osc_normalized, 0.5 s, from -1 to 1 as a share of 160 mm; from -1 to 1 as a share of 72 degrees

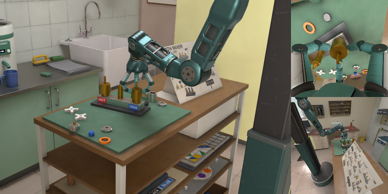R 505 -8 104, 0 0 -100, -74 67 0, 49, tips 0 -34 137, 28 16 137, -28 16 137. Base. Camera -417 900 568, 65 -68 -35, -71 -70 4

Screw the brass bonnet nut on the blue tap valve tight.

[0.005, 0.001, -0.004, 0.001, -0.001, 0.386, 0.46, 0.000, 0.039, -0.007, -0.028, -0.016, -0.005, 0.028, -0.013, -0.007, 0.000, 0.000, 0.000]
